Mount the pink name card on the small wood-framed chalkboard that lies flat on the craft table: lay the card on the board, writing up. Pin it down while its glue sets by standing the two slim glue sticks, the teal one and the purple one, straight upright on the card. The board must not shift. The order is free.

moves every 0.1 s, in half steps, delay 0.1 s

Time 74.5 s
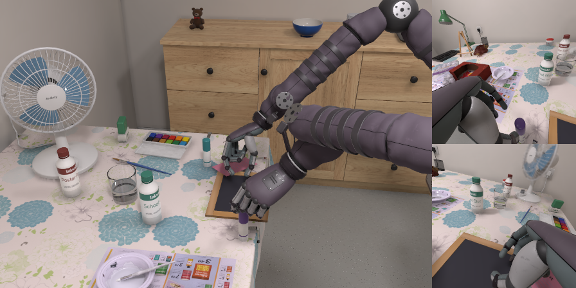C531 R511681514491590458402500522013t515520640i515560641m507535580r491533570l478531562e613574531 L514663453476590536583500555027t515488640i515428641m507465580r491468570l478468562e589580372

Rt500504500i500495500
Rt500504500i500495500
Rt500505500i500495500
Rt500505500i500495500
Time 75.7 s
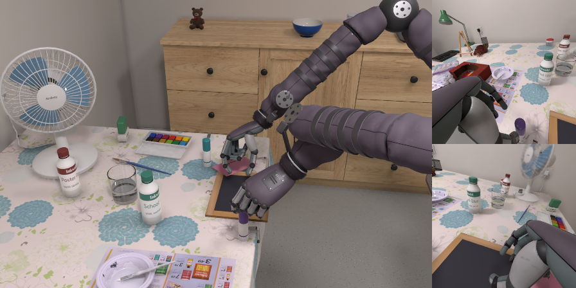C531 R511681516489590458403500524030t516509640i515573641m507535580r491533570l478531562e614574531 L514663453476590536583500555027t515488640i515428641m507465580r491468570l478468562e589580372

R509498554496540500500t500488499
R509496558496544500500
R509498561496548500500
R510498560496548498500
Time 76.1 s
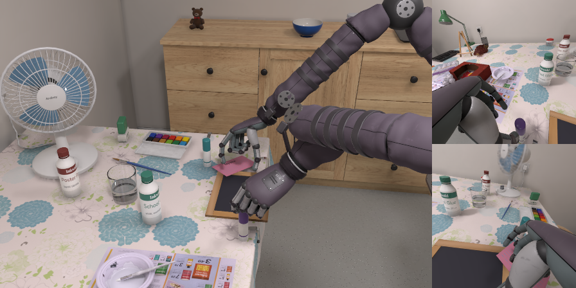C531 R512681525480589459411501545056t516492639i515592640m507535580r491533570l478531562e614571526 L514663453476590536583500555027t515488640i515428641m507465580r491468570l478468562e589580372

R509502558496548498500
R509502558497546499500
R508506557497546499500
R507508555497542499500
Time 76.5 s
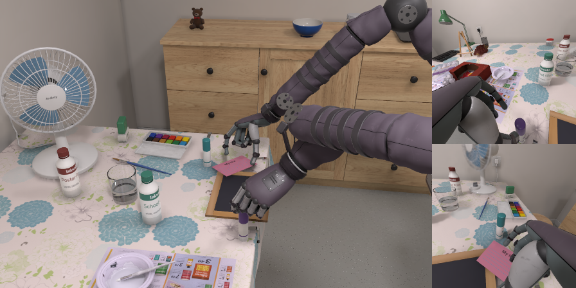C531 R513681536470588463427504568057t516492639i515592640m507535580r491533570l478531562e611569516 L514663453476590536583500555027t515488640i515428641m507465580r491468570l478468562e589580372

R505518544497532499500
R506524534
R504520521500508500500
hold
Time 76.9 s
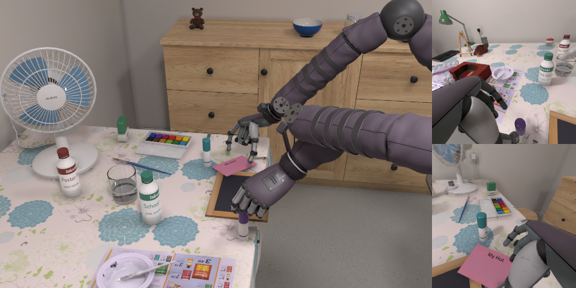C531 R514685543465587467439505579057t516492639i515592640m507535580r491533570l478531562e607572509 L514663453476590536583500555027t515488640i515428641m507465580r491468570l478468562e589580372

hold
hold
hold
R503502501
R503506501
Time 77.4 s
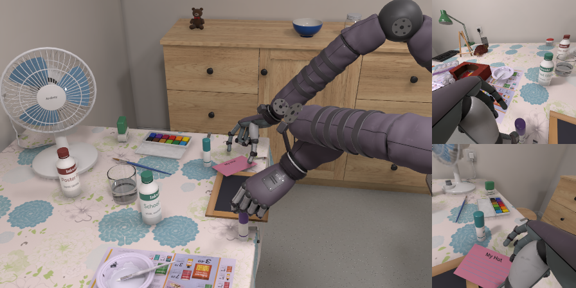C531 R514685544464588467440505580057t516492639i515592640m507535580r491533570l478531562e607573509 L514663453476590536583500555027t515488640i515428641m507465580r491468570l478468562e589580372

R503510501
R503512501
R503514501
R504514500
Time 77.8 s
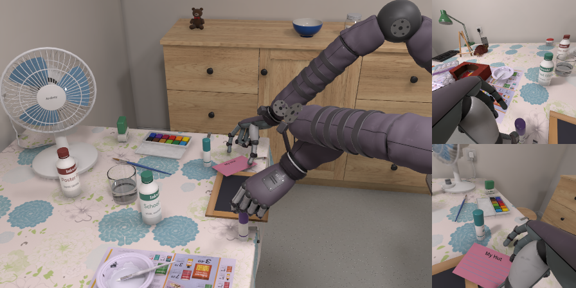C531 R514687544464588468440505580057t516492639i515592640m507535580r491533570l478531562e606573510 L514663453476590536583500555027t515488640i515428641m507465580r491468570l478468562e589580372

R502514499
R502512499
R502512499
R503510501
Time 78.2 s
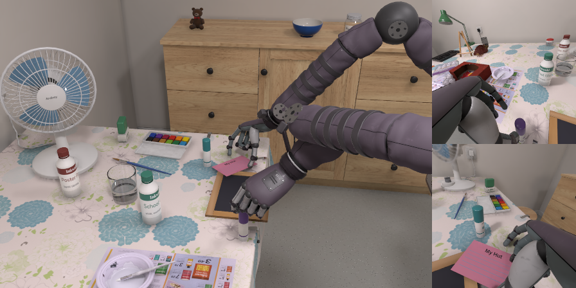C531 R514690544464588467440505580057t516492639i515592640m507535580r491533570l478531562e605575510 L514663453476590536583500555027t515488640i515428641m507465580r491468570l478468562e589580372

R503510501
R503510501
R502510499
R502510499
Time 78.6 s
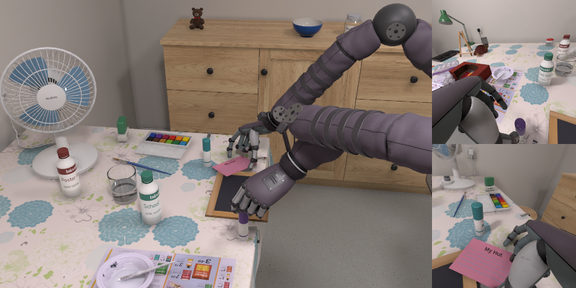C531 R514692544464588467440505580057t516492639i515592640m507535580r491533570l478531562e604576511 L514663453476590536583500555027t515488640i515428641m507465580r491468570l478468562e589580372

R502498499500500500500t499506500i499494500
Ri499494501
Rt500506500i499494501
Rt500505500i500495500
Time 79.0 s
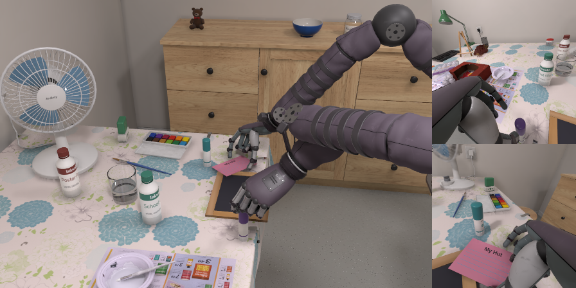C531 R514692544464588468440504580050t515497639i515588640m507535580r491533570l478531562e604576511 L514663453476590536583500555027t515488640i515428641m507465580r491468570l478468562e589580372

Rt500504500i500495500
Rt500504500i500495500
Rt500501500i500497500m500500499
Rt500505501i500494500m500500497r500500498l500501498
Rm500500496r500500496l500501497
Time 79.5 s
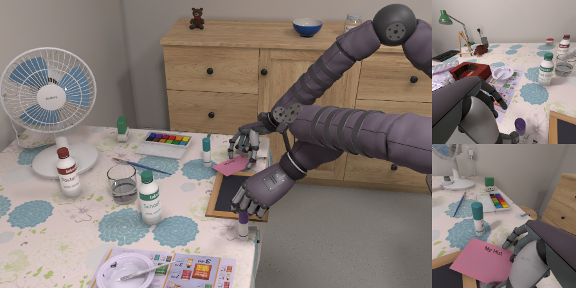C531 R514692544464588468440505580044t515501639i515584641m507535579r491533570l478531562e604576511 L514663453476590536583500555027t515488640i515428641m507465580r491468570l478468562e589580372

Rt500506500i500493499m500500496
Rt500506500i500494499m500500496r500500496l500501497
R501502502t500506500i500494500m500500496r500501497l500501497
R499502503t500506500i500494500m500500496r500501497l500501497
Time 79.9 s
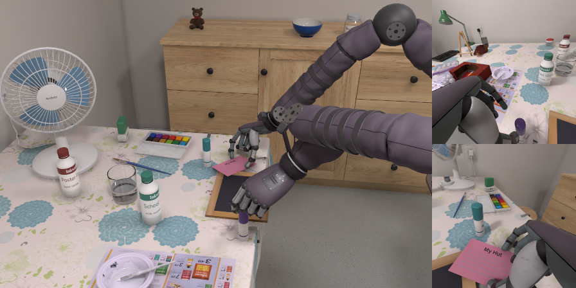C531 R514691544464587468440505580037t516505640i515579640m507535574r491533565l478533558e604576511 L514663453476590536583500555027t515488640i515428641m507465580r491468570l478468562e589580372

R499502503t499507499i500493499m500501497r500501497l500501497
R499502503t499508500i500492499m500501497r500501497l500501497
Rt499509500m500501497r500501497
R501502502m500501497r500501497l499501498
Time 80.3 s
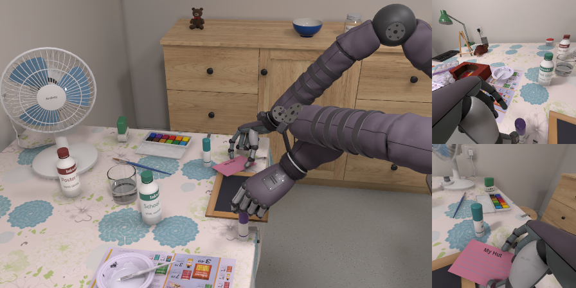C531 R513691545464587468440505580037t516504640i515577640m507536569r491534561l478534554e604576511 L514663453476590536583500555027t515488640i515428641m507465580r491468570l478468562e589580372

hold
Rm500501498r500502498
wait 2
R503496501
R503488501
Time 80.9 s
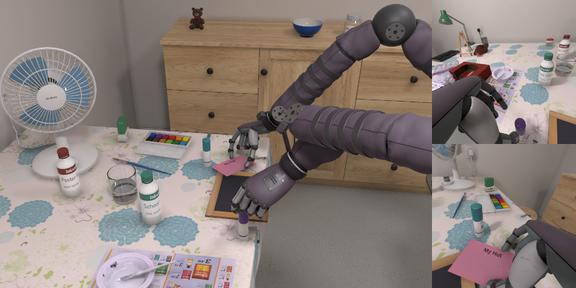C531 R513691545464587468440505580038t516504640i515577640m507538566r491537557l477535553e604576511 L514663453476590536583500555027t515488640i515428641m507465580r491468570l478468562e589580372

R502472499500498500500
R500458493500494500500
R499450477503484501500
R499452458503472501500
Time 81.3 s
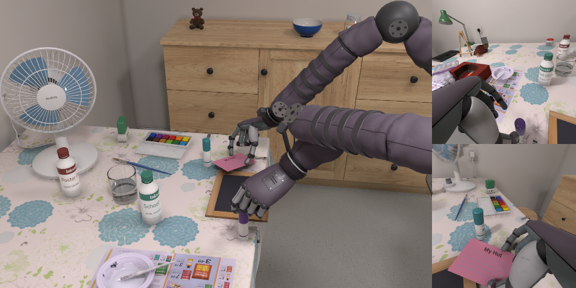C531 R513687544465587467439505579038t515505640i515578641m507538566r491537557l477535553e606574511 L514663453476590536583500555027t515488640i515428641m507465580r491468570l478468562e589580372

R499460439504460500500
R496470428504454502500
R497482421506452501500
R497492418504452502500
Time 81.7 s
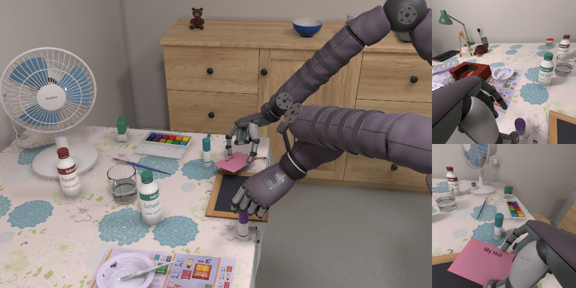C531 R513681534472588462423503564038t515505640i515578641m507538566r491537557l477535553e611569516 L514663453476590536583500555027t515488640i515428641m507465580r491468570l478468562e589580372

R496498417503452501500
R496504417503452501500
R495514420504454502500
R497524426504456502500
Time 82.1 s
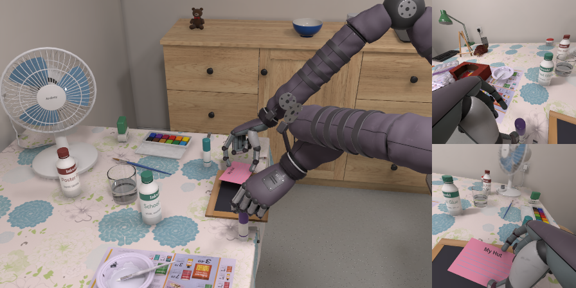C531 R513681520483589458408501540038t515505640i515578641m507538566r491537557l477535553e613570524 L514663453476590536583500555027t515488640i515428641m507465580r491468570l478468562e589580372

R499538443503466501500
R500544464503478501500
R501542483500488500500
R502532492
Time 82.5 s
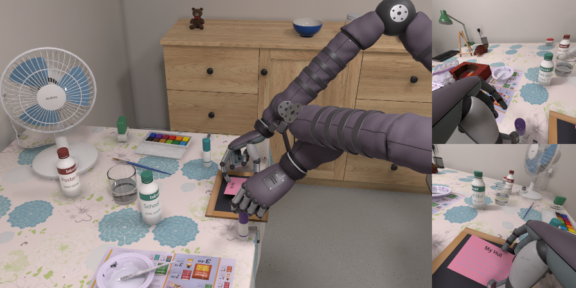C531 R512687511491590458402500522037t515505640i515578641m507538566r491537557l477535553e611575529 L514663453476590536583500555027t515488640i515428641m507465580r491468570l478468562e589580372

R502516499
hold
hold
L500510507
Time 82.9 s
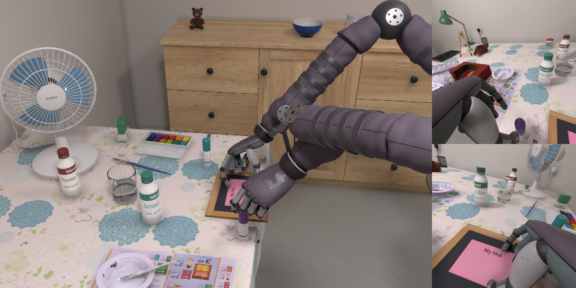C531 R512690510491590458402500520038t515505640i515578641m507538566r491537557l477535553e610578531 L514663453476590536583500555027t515488640i515428641m507465580r491468570l478468562e589580372

Rt500505500i500496499m500499503r500498503l501499502 L497524514
R502500499t500498500i500503500m500499507r500496508l501497506 L494542523
R502498499t500493500i500508500m500498512r500498507l501497508 L490554525t500495500i500506500
Rt500492499i500508500m500498510r500497508l500498507 L491550523
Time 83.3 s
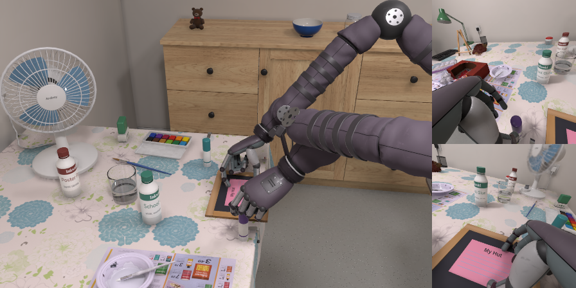C531 R512690510491590458402500520038t515505640i515579640m507536571r491533563l478533557e610578531 L513668456476590536583500555027t515488640i515428641m507465580r491468570l478468562e587583373

R502494499t499493499i500507500m500499506r500499506 L494540516t500495500i500506500
R503480501 L497522509t500496500i500506500
R501462502501504502500t500506500i500494500 Lt500496500i500506500
R497438509501512502500t500512500i500488500 Lt500496500i500506500
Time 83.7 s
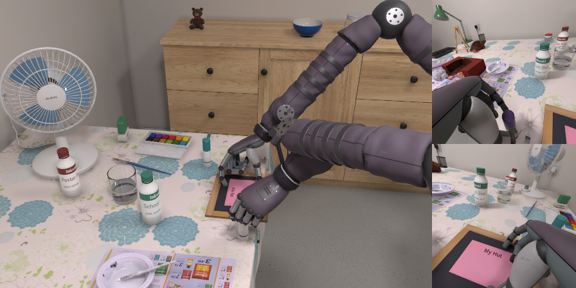C531 R512689510491590457402500520049t515497639i515587641m507535580r491532570l478531562e610578531 L512674458476590536583500555016t515482640i515437641m507465580r491468570l478468562e583587377

R491422520498522501500t500511500i500488500 Lt500496500i500506500
R481416541498530501500t500508500i500495500 Lt500496500i500506500
R472420559498536501500t500498501 Lt500499500i500502499
R460430578500540500500t500498500i500495499m500500499r500500499l500500499 Lt500496499i500505498m500500499r500500499
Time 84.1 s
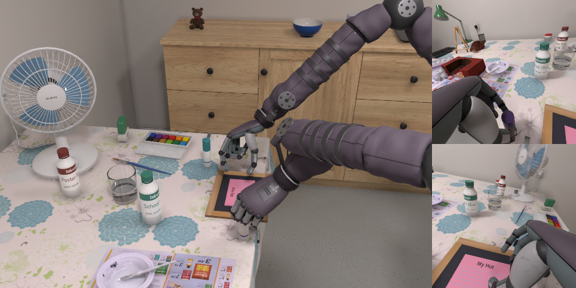C531 R510677515485590458405500533030t515510639i515575641m507535580r491532570l478531562e613570525 L512674458476590536583500555010t515479640i515442642m507465580r491468570l478468562e582587377

R453438593498544501500t500499500i500498500m500501500r500499500l500500501 Lt500491498i501509496m500500496r500500496l500500497
R448450603498546501500t500504500m500500501l500500501 Lt500489498i501511496
R445462607499544503500m500500501r500500501 Lt501489498m500500496r500500496l500500497
R446472604501540502500i500496500m500500499r500501499l500500499 Li501511496m500500496r500499496l500499497
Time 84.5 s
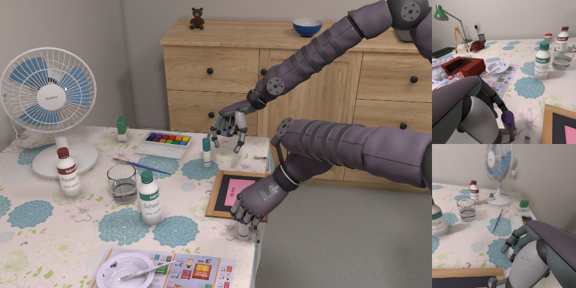C531 R502667531475589462417500555029t515510640i515572640m507535580r491532570l478531563e612568516 L512675458476590536583500555009t515478640i515443640m507465576r491468566l478468560e582587377

R449480598501534502500i500499500m499500500r500501500l500500499 Lm500500496l500499497
R459486579500522500500t500503499i500497499m500500499r500500499 Lm500500496r500499497l500499497
R470492557t500501500i500502500m500500501r500500501l500500501 Lt501489497m500500496r500499497l500499497
R484494534
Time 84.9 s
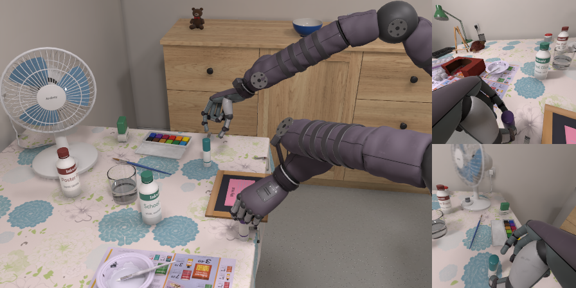C531 R493664546469589467428500569025t515513639i515570640m506535579r491532570l478531562e606575512 L512675458476590536583500555009t515478640i515443640m507465570r491466562l478467556e582587377

Lm500499497r500499497l500499497
hold
hold
Lt500489498m500498498r500498499l499499499
hold
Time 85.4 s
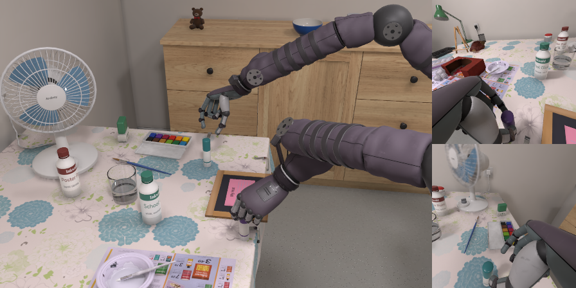C531 R491664550468589467428500570027t515512640i515572640m507535580r491532571l478531563e604577514 L512675458476590536583500555010t515478639i514443640m507463566r491465558l477465552e583587377

L503496501
hold
hold
R500510496 L503482501
R495524489 L502468506
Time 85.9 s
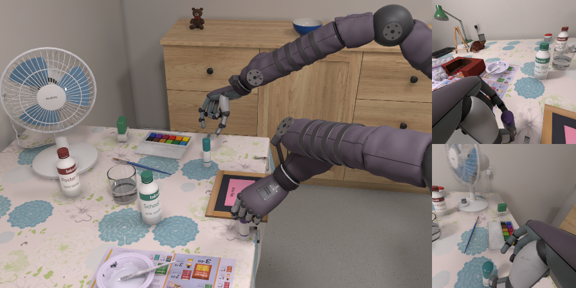C531 R491664550468589467428500570027t515512640i515572640m507535580r491532571l478531563e604577514 L512674459476590536583500555010t515478639i514443640m507462565r491463558l477465552e583587377

R488542482 L501448523e503490508
R483552478t500505500i500495500 L501442545
R484550479 L499448575500502500500
R489540486t500505500i500495500 L498462599
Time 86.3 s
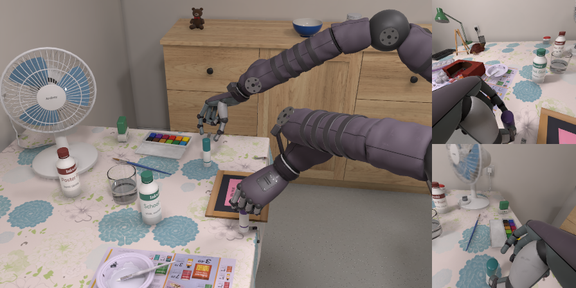C531 R489670547469589467428500570025t515513640i515571640m507535580r491532571l478531563e602581513 L512668462476590536583500555010t515478639i514443640m507462565r491463558l477465552e583585378

R495522492t500504500i500495500 L496478619500504500500
Rt500504500i500495500 L498494625
Rt500504500i500495500 L497510621e470544601
Rt500505500i500495500 L499524608501502502500
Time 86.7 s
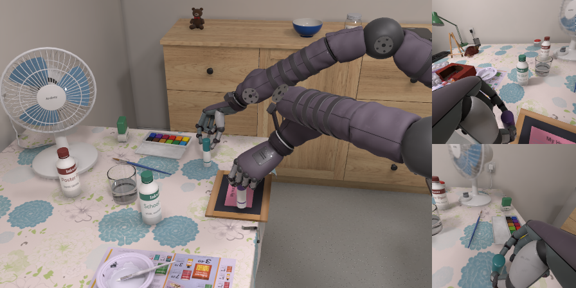C531 R488675545468589467428500570015t515519640i515563641m507535580r491532571l478531563e599584512 L511663480477590537584500554010t515478639i514443640m507462565r491463558l477465552e579588392

Rt500505500i500495500 L498538578
Rt500505500i500495500 L501542545
Rt500502499i500497499m500500499r500500499l500500499 L499538517
Rt500506498i501493497m500500497r500500497l500501498 L503528505
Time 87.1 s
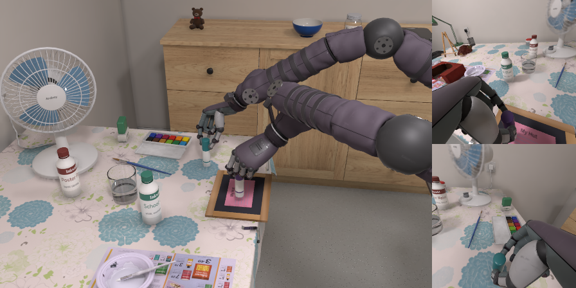C531 R488675545468589467428500570009t515523640i515560641m507535580r491532571l478531563e599584512 L510669495477590537585500553010t515478639i514443640m507462565r491463558l477465552e576595405

Rt501510497i502490495m500500496r500500496l500500497
Ri501490496m500500496r500500496l500501497 L502506499
Rt501511498m500500496r500501496l500501497
Rm500500496r500501496l500501497
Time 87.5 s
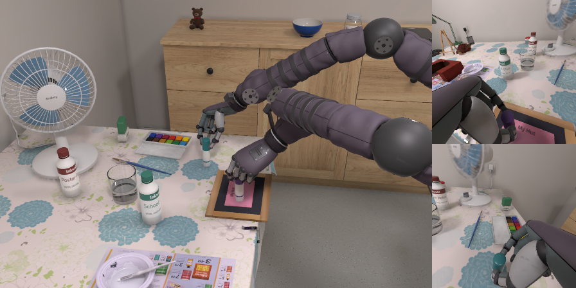C531 R488675545468589467428500570008t515524639i516558640m507535576r491533566l478532560e599584512 L510672496477590537585500553010t515478639i514443640m507462565r491463558l477465552e575596406

Rm500500496r500501497l500501497
Rm500500496r500501497l500501497
hold
Rm500501496r500501497l500501497
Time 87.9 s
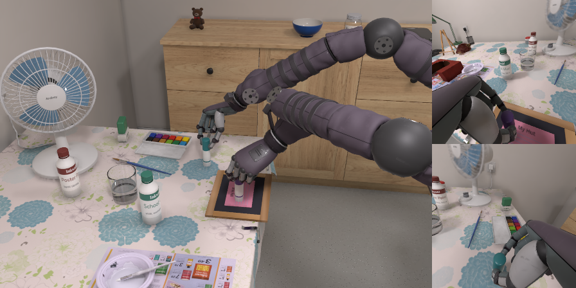C531 R488675545468589467428500570008t515524639i515559640m507535571r491534562l477534556e599584512 L510672496477590537585500553010t515478639i514443640m507462565r491463558l477465552e575596406

R501498497 L502498496
Rm500501498r500501498l500501498
Rm500502499r500502498
hold
